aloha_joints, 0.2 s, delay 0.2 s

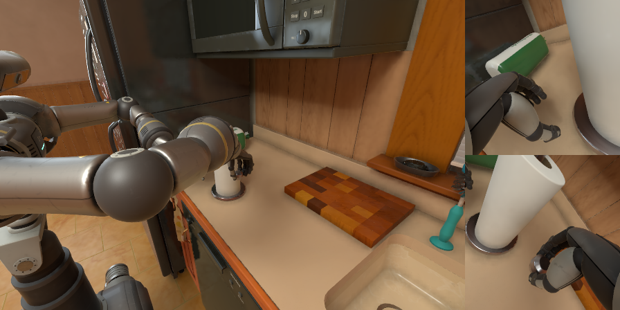R joints 106 51 -105 98 -101 47 -153, 630 -188 1067, 0 0 -100, 90 43 0, 25, tips 13 22 104, 17 60 105, 4 60 105, -11 54 102, -23 56 92. L joints 96 17 -115 100 -142 89 -33, 609 36 977, 37 -11 -92, -67 -72 -19, 46, tips 13 -10 105, 18 -68 106, 3 -69 105, -10 -69 102, -23 -71 91. Torso joints 279. Camera 294 -716 1440, 47 77 -43, 84 -54 -6
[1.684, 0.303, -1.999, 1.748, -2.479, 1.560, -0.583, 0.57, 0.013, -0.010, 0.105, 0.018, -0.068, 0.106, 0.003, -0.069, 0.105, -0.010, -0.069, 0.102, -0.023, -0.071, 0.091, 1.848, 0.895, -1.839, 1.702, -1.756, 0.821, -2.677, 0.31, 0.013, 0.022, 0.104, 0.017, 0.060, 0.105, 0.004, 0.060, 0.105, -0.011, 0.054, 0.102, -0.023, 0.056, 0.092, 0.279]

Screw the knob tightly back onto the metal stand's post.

[1.687, 0.305, -2.007, 1.731, -2.497, 1.506, -0.621, 0.58, 0.013, -0.010, 0.105, 0.018, -0.068, 0.106, 0.003, -0.068, 0.105, -0.010, -0.068, 0.102, -0.023, -0.071, 0.092, 1.955, 0.811, -1.746, 1.615, -1.607, 0.977, -2.755, 0.13, 0.014, 0.038, 0.099, 0.017, 0.047, 0.102, 0.004, 0.054, 0.103, -0.011, 0.054, 0.102, -0.023, 0.056, 0.092, 0.279]
